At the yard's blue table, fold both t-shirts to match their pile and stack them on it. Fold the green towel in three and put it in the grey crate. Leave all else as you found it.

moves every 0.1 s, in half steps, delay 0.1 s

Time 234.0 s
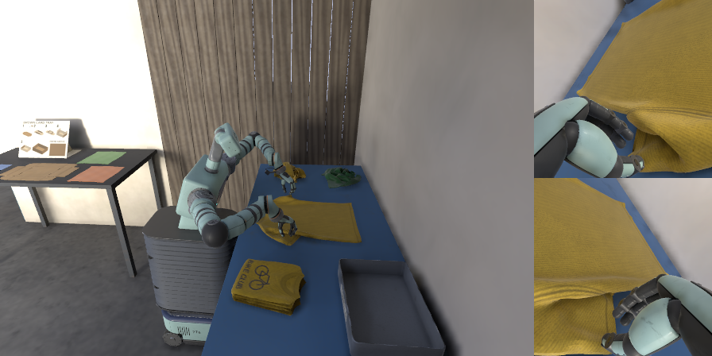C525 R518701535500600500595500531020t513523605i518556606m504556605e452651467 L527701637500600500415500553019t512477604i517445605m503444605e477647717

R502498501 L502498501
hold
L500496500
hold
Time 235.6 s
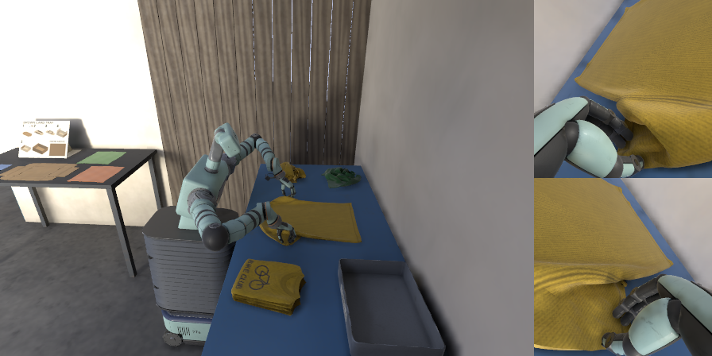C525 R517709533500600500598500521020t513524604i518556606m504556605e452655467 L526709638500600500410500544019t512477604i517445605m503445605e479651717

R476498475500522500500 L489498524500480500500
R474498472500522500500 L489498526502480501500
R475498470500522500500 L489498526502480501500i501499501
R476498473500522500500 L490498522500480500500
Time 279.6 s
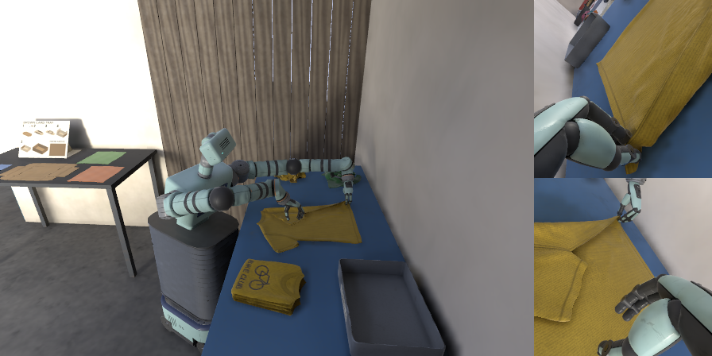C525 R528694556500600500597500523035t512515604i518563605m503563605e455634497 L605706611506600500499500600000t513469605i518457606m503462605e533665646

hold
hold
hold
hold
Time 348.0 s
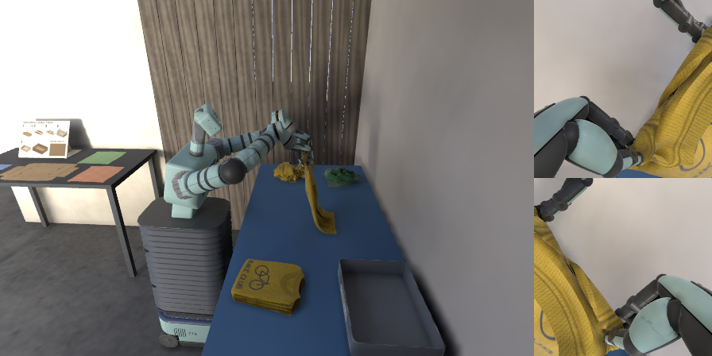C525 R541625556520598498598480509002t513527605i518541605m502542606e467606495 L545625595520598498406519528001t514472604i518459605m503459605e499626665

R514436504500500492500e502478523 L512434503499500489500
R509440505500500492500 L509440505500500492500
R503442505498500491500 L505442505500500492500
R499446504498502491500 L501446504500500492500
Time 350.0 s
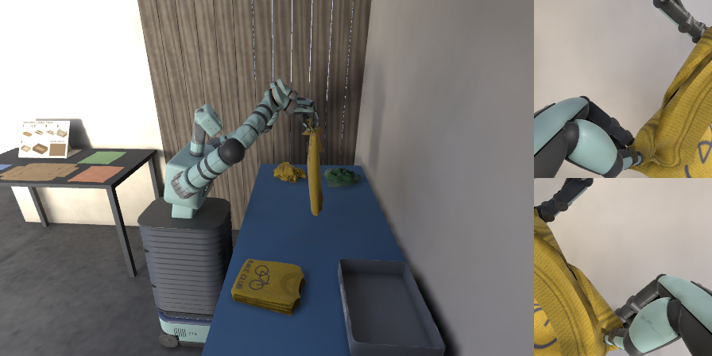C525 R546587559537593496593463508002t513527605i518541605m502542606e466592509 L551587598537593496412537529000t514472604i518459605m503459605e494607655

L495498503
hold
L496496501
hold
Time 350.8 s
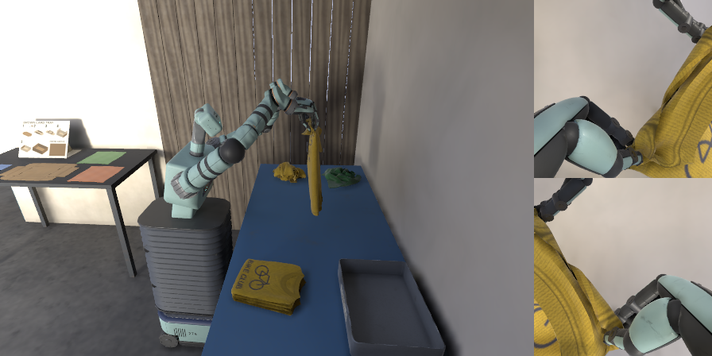C525 R546587559537593496593463508002t512527605i518541605m502542606e466592509 L550587598537593496412537529000t514472604i518459605m503459605e494607655

B500497500
B500491499
B500482497
B500472495
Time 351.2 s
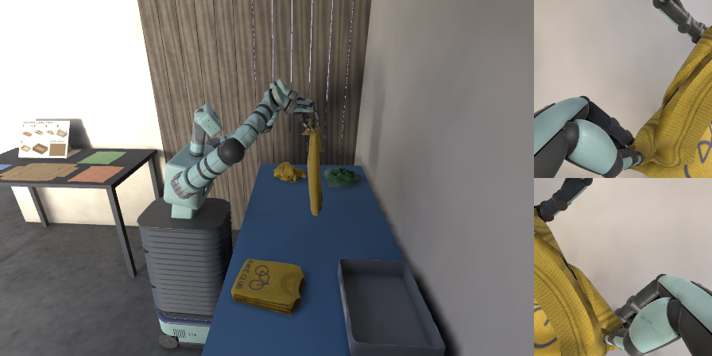C525 R546587559537593496593463509002t512527605i518541605m502542606e466592508 L550587597537593496412537529000t514472604i518459605m503459605e494607653

L494496486 B500463494
B499456493
B499449492
B500444492
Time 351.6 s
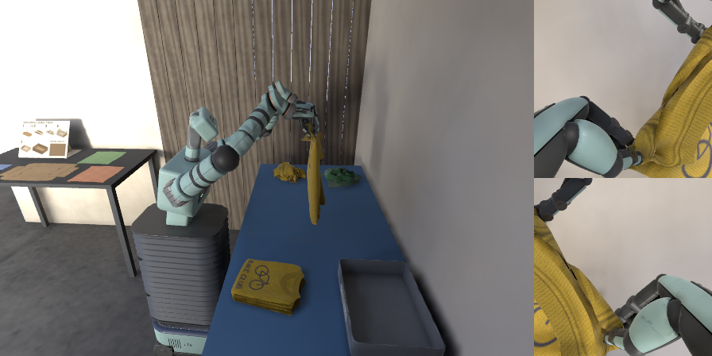C525 R543587536537593495593463506002t512527605i518541605m502542606e462592491 L548587574537593495412537531000t514472604i518459605m503459605e493607636

B500439491
B499435490
B499433489
R493496494 B499432489
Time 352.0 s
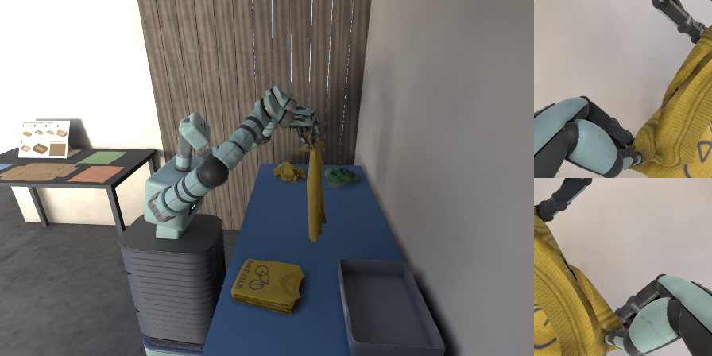C525 R538587505537593494593463504002t512527605i518541605m502542606e456592463 L544587543537593494413537533000t514472604i518459605m503459605e491607607

B499432490
B499434490
B499438490
B500442491
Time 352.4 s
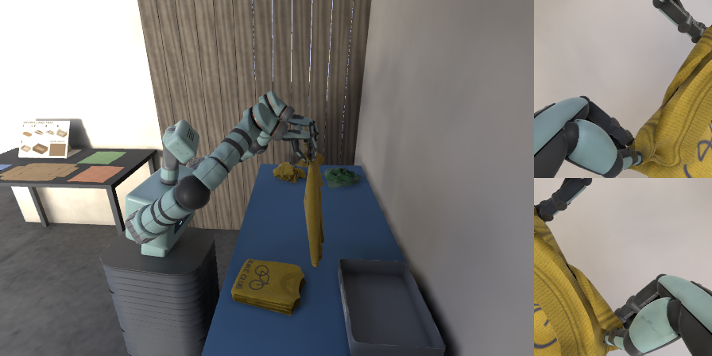C525 R531587470537593493593463501002t512527605i518541605m502542606e448592431 L538587508537593493414537536000t514472604i518459605m503459605e487607574

B500447492
B499454493
B499461494
B500469495
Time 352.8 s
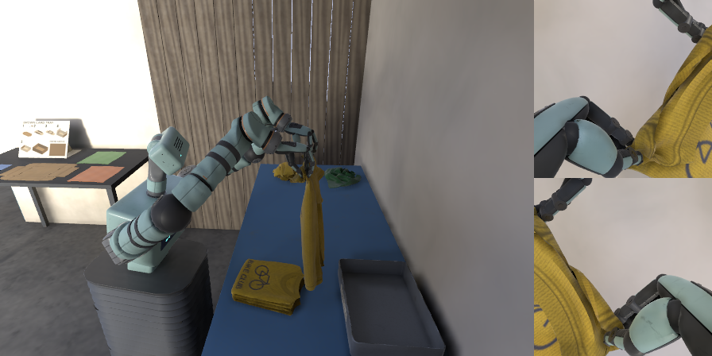C525 R525587444537593493593463498002t512527605i518540605m502542606e441592406 L533587482537593493415537538000t514472604i518459605m503459605e484607548

B500478496
B500487498
hold
hold
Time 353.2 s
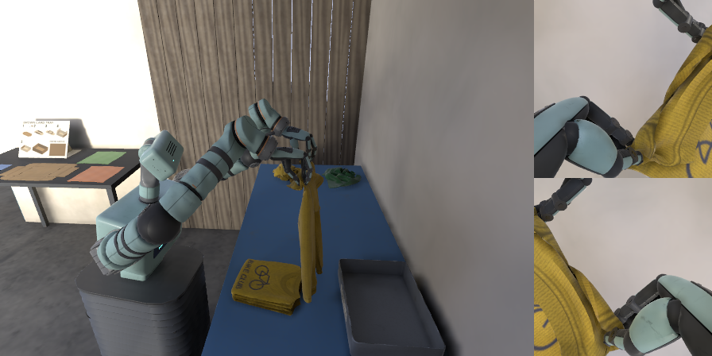C525 R522587434537593492593463498002t512527605i518540605m502542606e437592396 L531587472537593492416537539000t514472604i518459605m503459605e482607537

hold
hold
hold
hold
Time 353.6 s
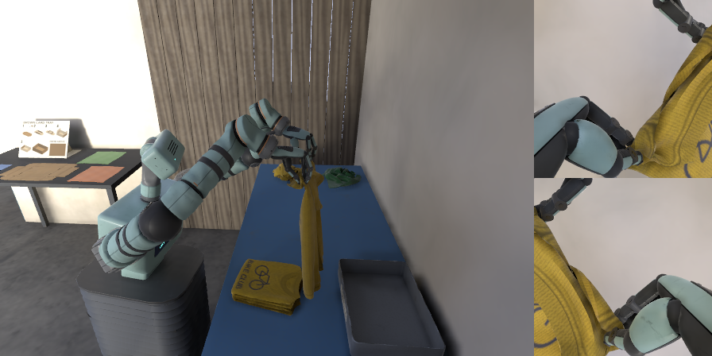C525 R523587436537593492593463498002t512527605i518540605m502542606e437592395 L531587474537593492416537539000t514472604i518459605m503459605e482607537

hold
hold
hold
hold
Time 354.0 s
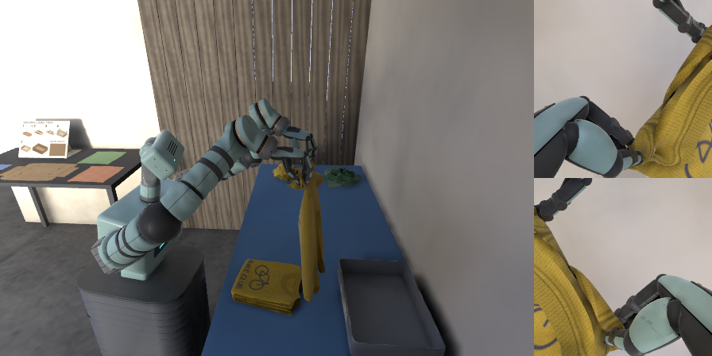C525 R523587435537593492593463498002t512527605i518540605m502542606e437592395 L531587473537593492416537539000t514472604i518459605m503459605e482607537

hold
hold
hold
hold
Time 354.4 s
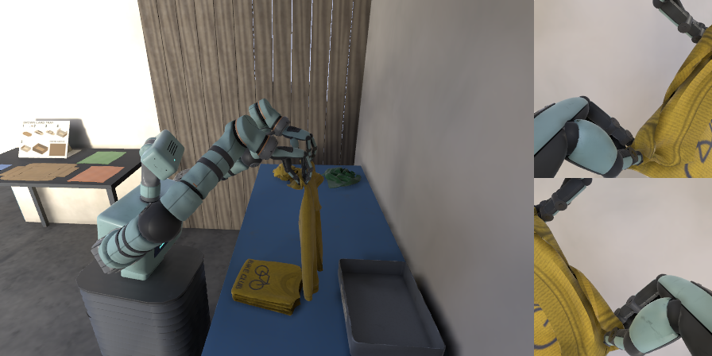C525 R523587435537593492593463498002t512527605i518540605m502542606e437592395 L531587473537593492416537539000t514472604i518459605m503459605e482607537

hold
hold
hold
hold
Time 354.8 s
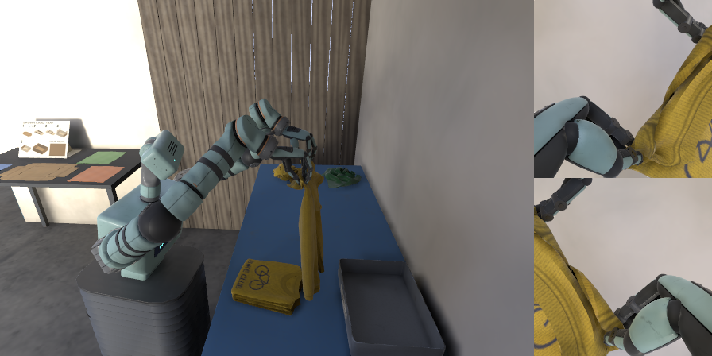C525 R523587435537593492593463498002t512527605i518540605m502542606e437592395 L531587473537593492416537539000t514472604i518459605m503459605e482607537

hold
hold
hold
hold
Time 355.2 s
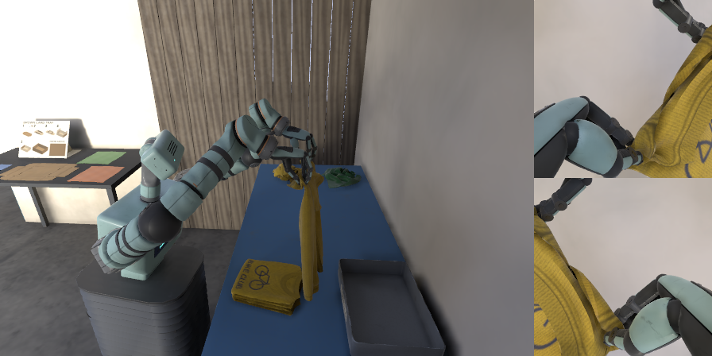C525 R523587435537593492593463498002t512527605i518540605m502542606e437592395 L531587473537593492416537539000t514472604i518459605m503459605e482607537

hold
hold
hold
hold
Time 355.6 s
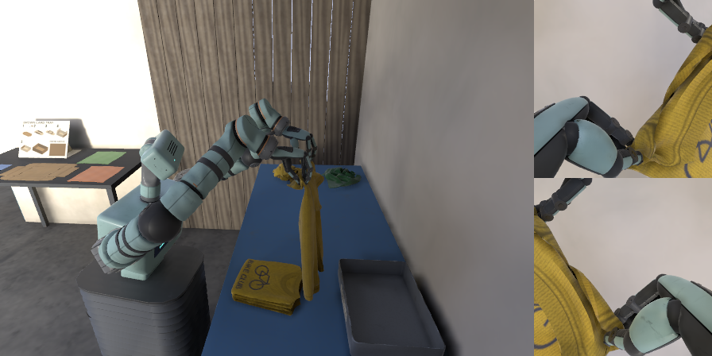C525 R523587435537593492593463498002t512527605i518540605m502542606e437592395 L531587473537593492416537539000t514472604i518459605m503459605e482607537

hold
hold
hold
hold
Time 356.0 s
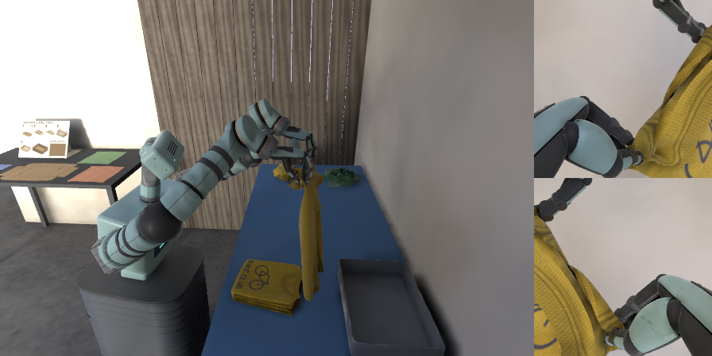C525 R523587435537593492593463498002t512527605i518540605m502542606e437592395 L531587473537593492416537539000t514472604i518459605m503459605e482607537

R498500508 L498500508
R498502514 L498502514
R498506522499500502500 L499506520499500502500
R498508524 L498510524
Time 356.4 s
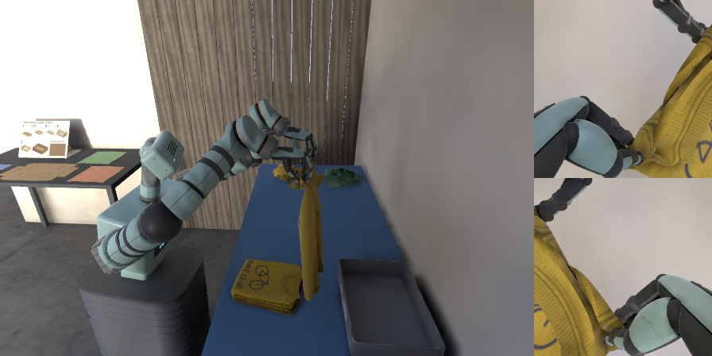C525 R523588437536593492593463498002t512527605i518540605m502542606e438592396 L531588475537593492415537539000t514472604i518459605m503459605e482608538

R494512521 L496512524501502502500
R491514518499500502500 L491514516
R485514510 L487516511501500502500
R480516505501500502500 L481518507501500504500
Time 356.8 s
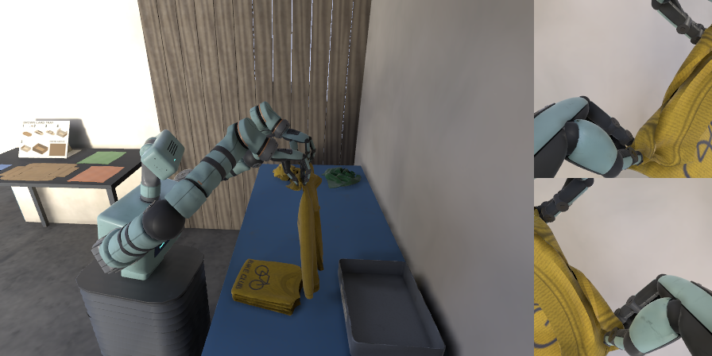C525 R522591442535593492594465498002t512527605i518540605m502542606e439592397 L531591479535593492415536540000t514472604i518459605m503459605e484610543

R474520505501500504500 L474518505501500504500
R467522506501500504500 L467522506501500504500
R462524508501500504500 L462524508501500504500
R459526507501500504500 L460524510501500504500
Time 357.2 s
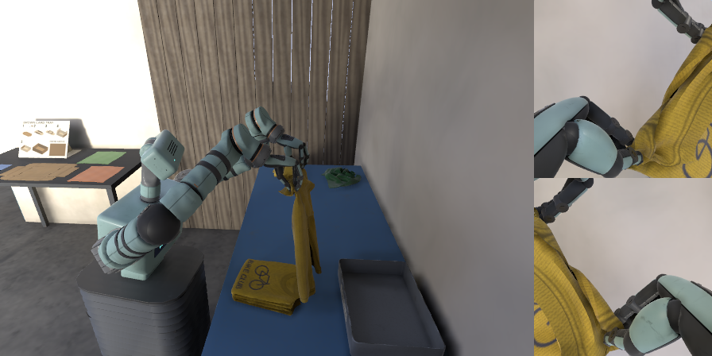C525 R516597443533594492594467497002t512527605i518540605m502542606e437593394 L525597481532594492414533540000t514472604i518459605m503459605e484612547

R458526509500500506500 L458526509500502506500
R458528509502500507500 L458528509502502507500
R458530509502500507500 L458530509502500507500
R456532509502500509500 L456532511502500509500
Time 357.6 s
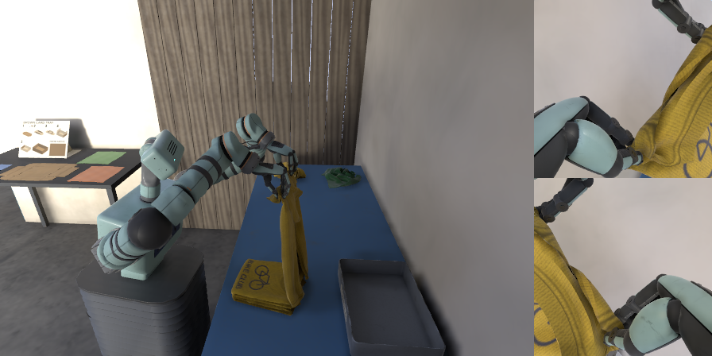C525 R507604445529596493596471497002t512527605i518540605m502542606e434593390 L516604483529596493413529540000t514472604i518459605m503459605e484613554

R454534510502500509500 L454534510502500509500
R452534510500500506500 L451534512502500507500
R452534510500500506500 L451534512502500507500e497506520
R451534512502500509500 L452534510502500509500
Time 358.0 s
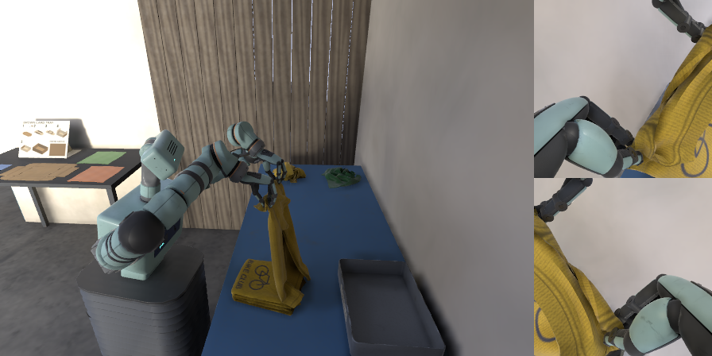C525 R498612447524597494597476497002t512526605i518540605m502542606e430593386 L506612485524597494412524540000t514472604i518459605m503459605e482613560

R454534510502500509500 L454534510502500509500
R454534508502500509500 L454532510502500509500
R454534510502500509500 L454532510502500509500
R454532510502500509500 L454534510502500509500
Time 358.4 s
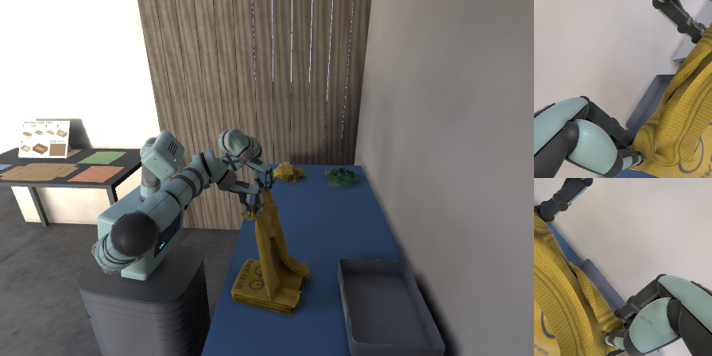C525 R487621450518598496598482496002t512526605i518540605m502542606e428592384 L496621488518598495410519540000t514472604i518459605m503459605e481613565

R456532511502500507500 L454534510502500509500
R456534511502500507500 L456532511502500509500
R454534508502500509500t506539479 L456534509502500507500e500506508
R456532509502500509500 L456532509502502507500t504462479
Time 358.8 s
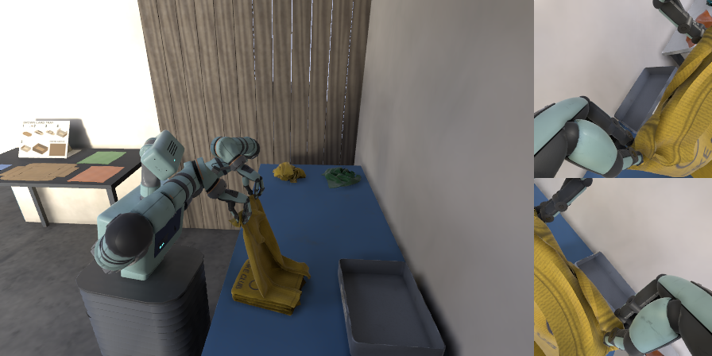C525 R478629452513599497599487496002t512526605i518540605m502542606e426592383 L486629490513599497409513540000t514472604i518459605m503459605e478611569

R465526507500500506500 L465524507502502507500
R476516506501500504500 L476516506502500507500
R487506503 L487506503
L496500501
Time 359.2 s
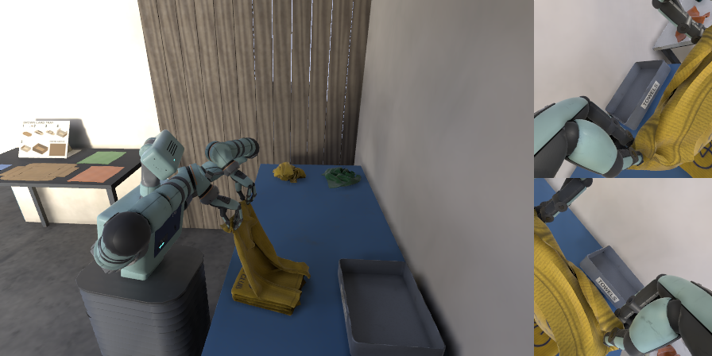C525 R471634454509600498599491496002t512526605i518540605m502542606e425591383 L480634491509600498409509541000t514472605i518459605m503459605e478611570

L498498499500500500500
hold
hold
hold
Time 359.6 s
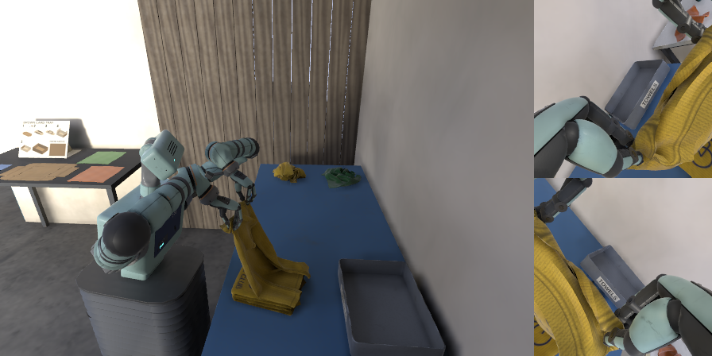C525 R471635454509600498600491496002t512526605i518540605m502542606e425591383 L480635491508600498409508541000t514472605i518459605m503459605e478611570

hold
R489502501501500504500 L489502503501500504500
R481508503501500511500 L480508505502500509500
R474514505502500515500 L474514505503500513500
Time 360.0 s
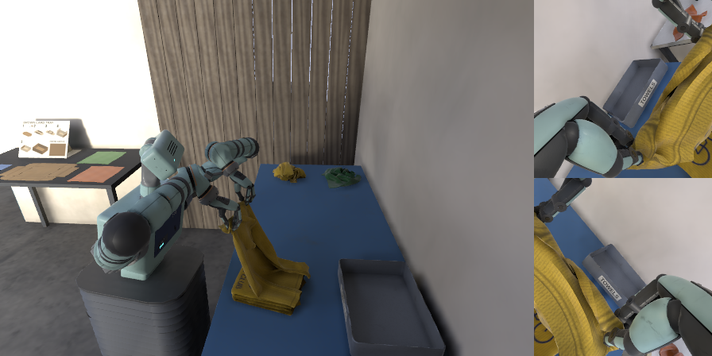C525 R470635454506600499600494496002t512526605i518540605m502542606e424591383 L478636492506600498409506541000t514472605i518459605m503459605e478611571

R469520508504498518500i496476485 L469518506504500518500
R467522508504498518500 L467520508505500518500
R467522508504500518500 L467522508505500518500
R467524506505500520500 L469524506505500520500
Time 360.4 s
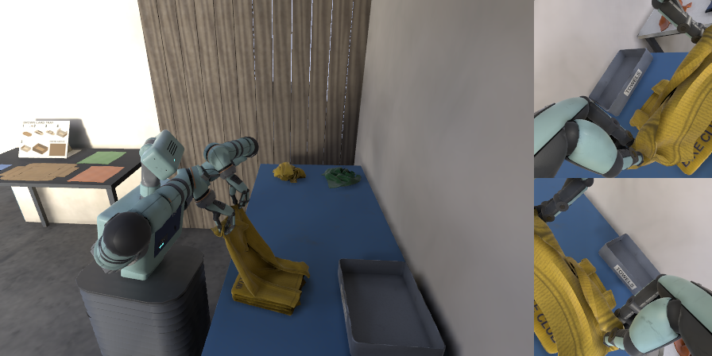C525 R463640456494600501600506496002t512526605i518540605m503542606e425591383 L472640493494600502409494541000t514472605i518459605m503460605e477610571

R469526506505500520500m502484491 L471526507505500520500e508516500
R471526507503500519500 L471526507503500519500e508520500
R472526505504500518500 L471526507504500518500e508518502
R474530505505500518500 L473528507504500518500
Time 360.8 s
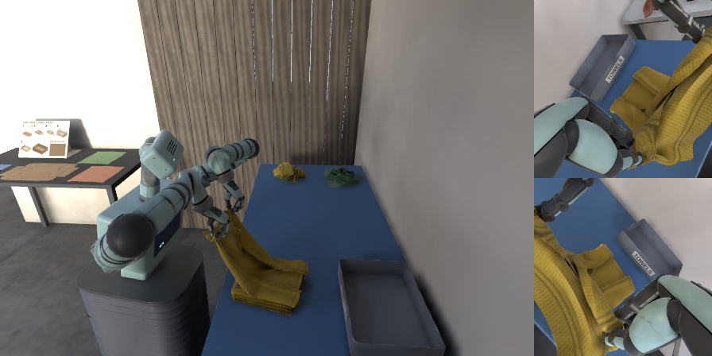C525 R456647457479598504598521497002t512526605i518539605m504541606e426592383 L465647495479598505411479540000t514472605i518459605m503460605e478612571

R476528506504500518500 L474528505504500518500
R480522505502500515500 L481524503504500516500i496525484
R485516502504500509500 L487516503504500509500
R492506500501500504500 L491506502501500504500
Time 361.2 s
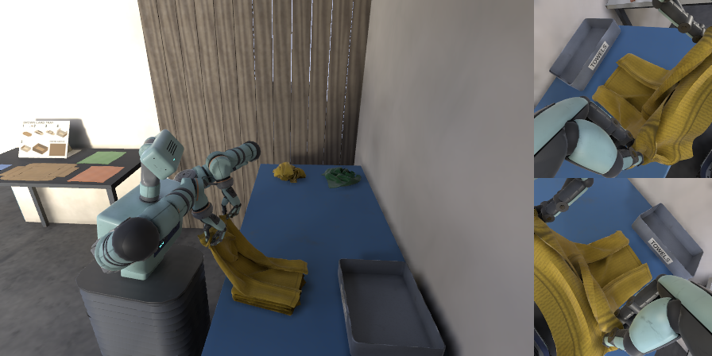C525 R451653459468594507595532497002t512525605i518539604m504541606e429595383 L460653496468594507414467539000t514473605i518460605m503460605e479615571

hold
hold
hold
hold
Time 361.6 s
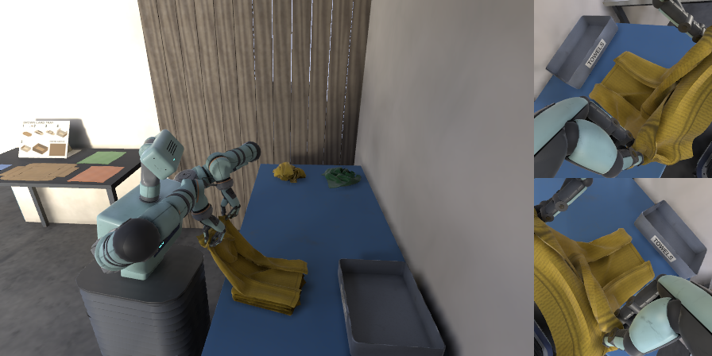C525 R451653458467594507594533497002t512525605i518539604m504541606e429595383 L460653496467594508414466539000t514473605i518460605m503460605e479616571

R498498499
L501498498
R498498499
hold
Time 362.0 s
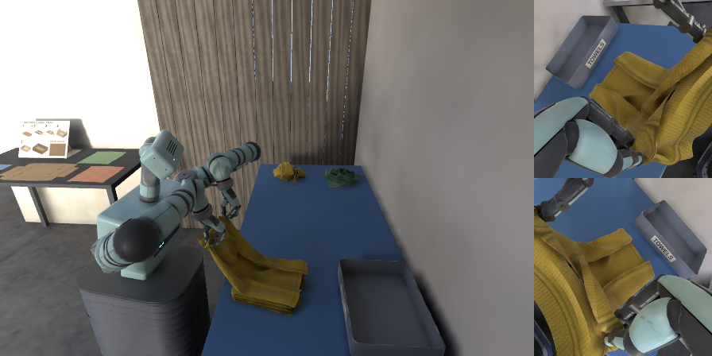C525 R451654458467594507594533497002t512525605i518539604m504541606e429595383 L460654496467594508414466539000t514473605i518460605m503460605e479616571

R498498499
hold
hold
R498506499501500502500 L498504499501502502500
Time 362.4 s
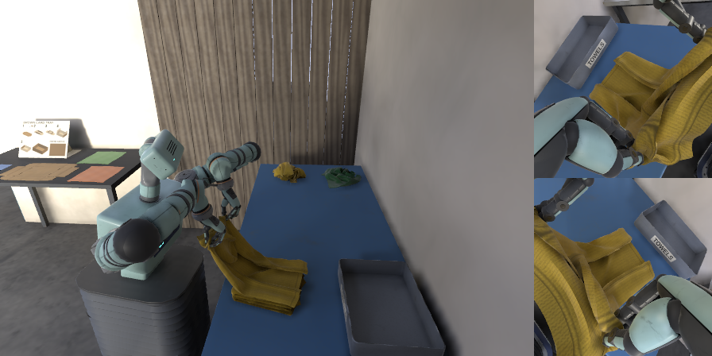C525 R451654458467594507594533497002t512525605i518539604m504541606e429595383 L460654496467594508414467539000t514473605i518460605m503460605e479616571

R500514500501500504500 L500514500501502504500
R505522497500500506500 L504522499500500506500
R509526496502500507500 L509526498502500507500
R511526497502500507500 L513526497502500507500
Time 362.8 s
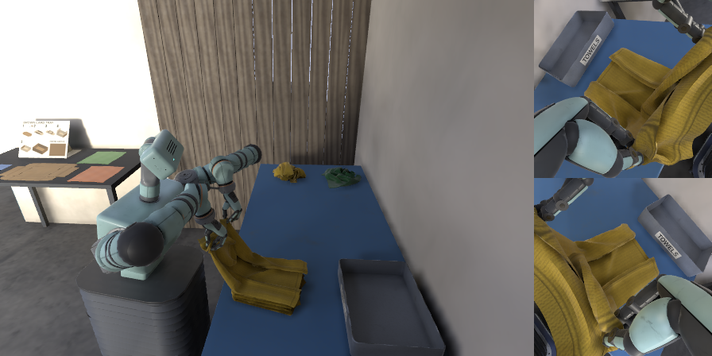C525 R452658458463593508593537498002t512525605i518539604m504541606e431597382 L461658496463593509416463540000t514473605i518460605m503460605e480619571

R516524496502500509500 L518524495502500509500
R527524493502500509500 L527522493502500509500e511542497
R538524490502500509500 L538522492502500509500
R547522488502500509500t506541478 L548522490502500509500
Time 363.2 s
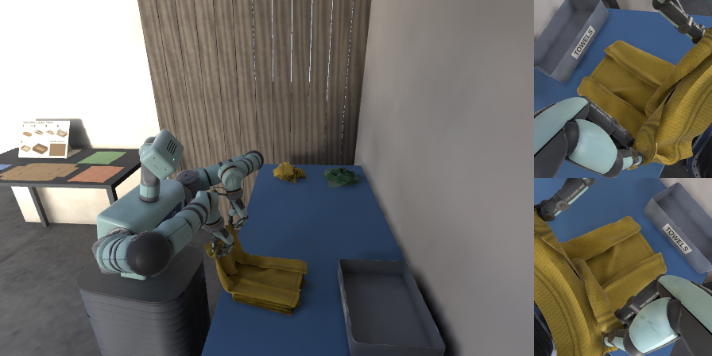C525 R457664457457590510590543498002t512525605i518539604m504540606e434603381 L466664494457590510419456539000t514473605i518460605m503460605e482626571

R553520488502500509500 L553522488502500509500
R553522489502500509500 L551522487502500509500
R547524488502500507500 L546522490502500507500
R544524489504500507500 L544526489502500507500e510538486
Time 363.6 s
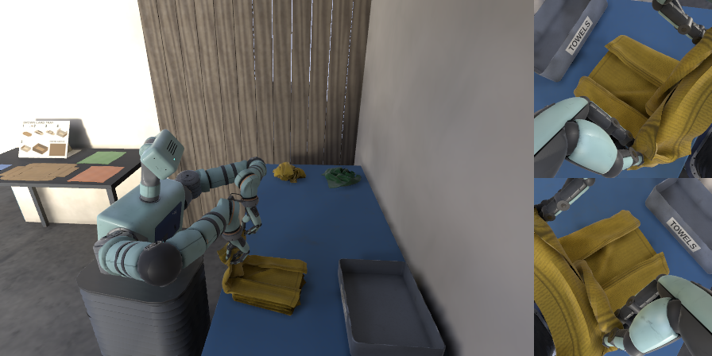C525 R469669454450586511587550499002t512525605i518539604m504540606e439610381 L478669492450586512422450538000t514473605i518460605m503460605e484633569

R544526489504500509500 L544526489502500509500e509540482
R544528489502500509500 L544528489502500509500
R542528491502500509500 L544528491502498509500
R540528490502500509500 L539528492502500509500
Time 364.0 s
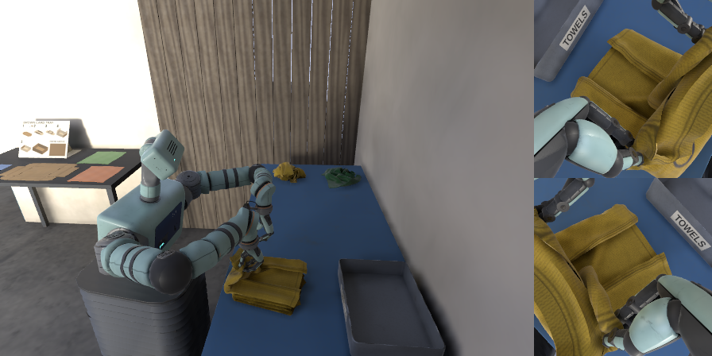C525 R479676452444582513583556500002t512525605i518539604m504540606e443616382 L488676489444582513426444537000t514473605i518460605m503461605e486641565

R540526490502500509500 L538526492502500509500
R538524492502500507500 L538524492502500507500
R536524491502500507500 L538524492502500507500
R534522491500500506500 L533522492502500507500
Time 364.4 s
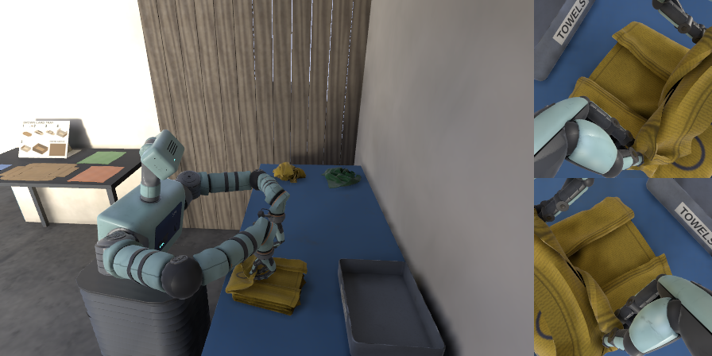C525 R488682450438577514578562501002t512525605i518539604m504540606e448623385 L497682487438577515431438536000t514473605i518460605m503461605e487645561

R531522492500500506500 L533522492500500506500
R531522494502500507500 L533522492500500506500e504526472
R529520493502500507500 L529520493501500504500e504524470
R522514494 L522514496501500504500
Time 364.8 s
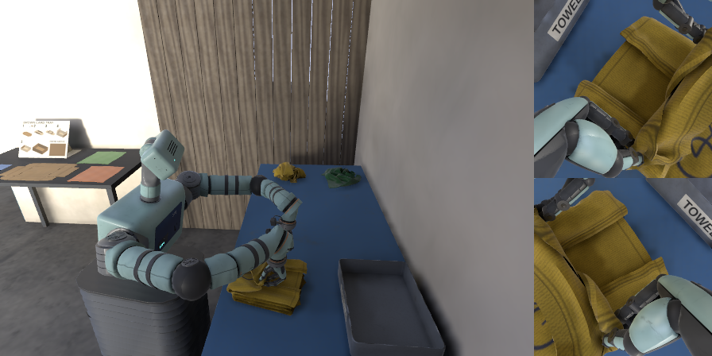C525 R495687448434574515575566502002t512525605i518539604m504540606e452628389 L504687485434574515434434535000t514473605i518460605m503461605e488649555

R514508495499500502500 L513508497501500502500
R504502499 L504502499
hold
hold
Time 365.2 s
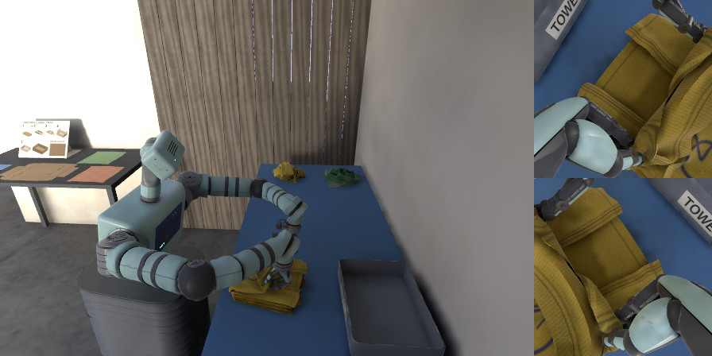C525 R499689447432572515573568502002t512525605i518539604m504540606e454631392 L508689485432572516436432535000t514473605i518460605m503461605e488651552

R498498499
hold
hold
R501500498 L500500500
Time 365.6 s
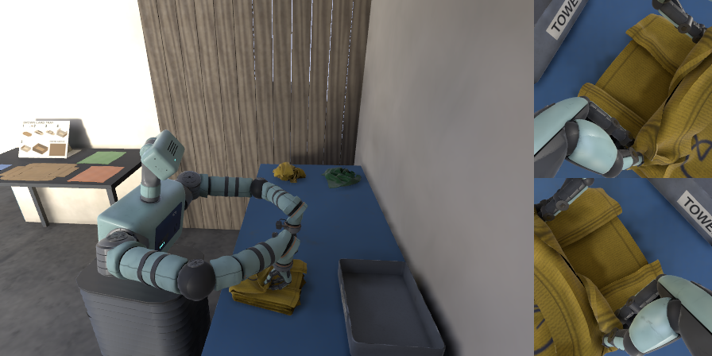C525 R499690447432572515573568502002t512525605i518539604m504540606e454631392 L508689485433572516436432535000t514473605i518460605m503461605e488651552

R505502497 L505504497
R509506496 L511506497499500502500
R511508497502500501500 L513508497
R513510497 L513510497
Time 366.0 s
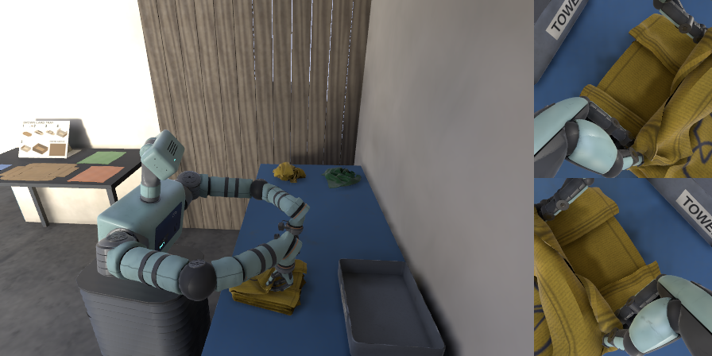C525 R501691446432572516573568502002t512525605i518539604m504540606e454632393 L510691484432571516436431535000t514473605i518460605m503461605e489652551

R514510495499500502500 L513510497502500501500
R514510495 L511508497
R511508497 L512508495
R509506496 L511506497500500500500
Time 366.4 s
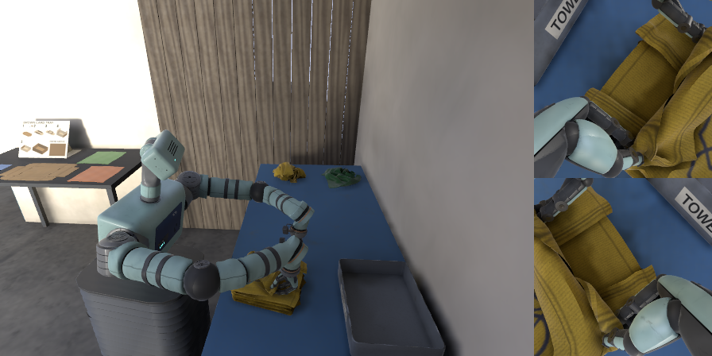C525 R504694446431571516572569502002t512525605i518538604m504540606e456635395 L513694483431571516437431534000t514473605i518460605m503461605e489653547

R505504497 L506504500
L502500501
hold
R498496499
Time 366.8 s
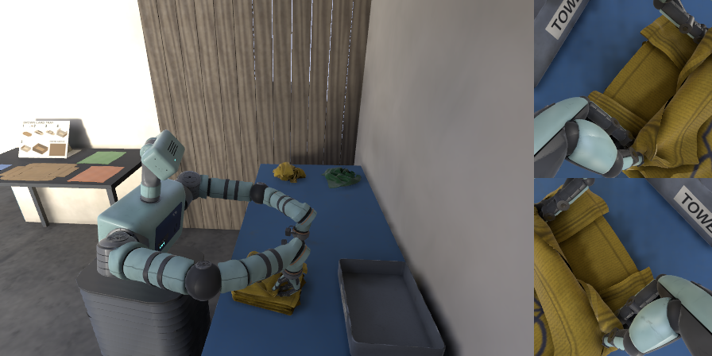C525 R506695445431571516572569502002t512525605i518538604m504540606e457636397 L515695483431571516437431534000t514473605i518460605m503461605e489654546

hold
hold
hold
hold
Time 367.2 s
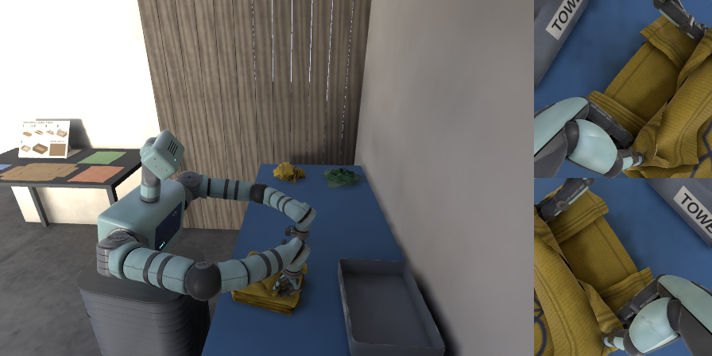C525 R506695445431571516572569502002t512525605i518538604m504540606e457636397 L515695483431571516437431534000t514473605i518460605m503461605e489654546

Rt505538481i496480487m501488492 Lt503464482i496522487m501508494
Rt503524491i499494496m500499497 Lt501478491i499507495m500498498
Rt501502498i500515502m500513500 Lt499500499i500488501m500488501
Rt500492500i501521501m500522501 Lt499510500i500480501m500484501
